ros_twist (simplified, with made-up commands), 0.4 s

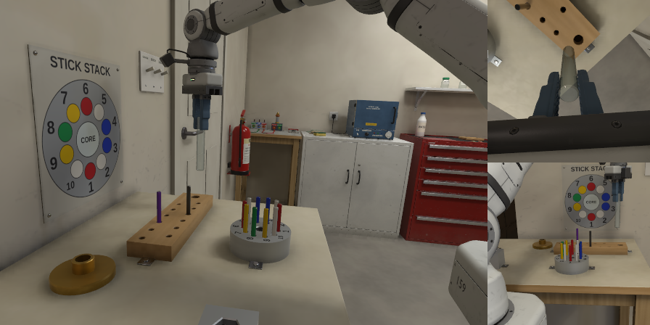R 692 -243 223, 0 0 -100, 82 -57 0, 19. Camera 398 442 283, 25 -95 -20, -96 -26 5

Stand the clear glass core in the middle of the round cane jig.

twist: {linear: {x: -0.157, y: 0.116, z: 0.014}, angular: {x: 0.00, y: 0.00, z: 0.00}}
gripper: {position: 0.000}
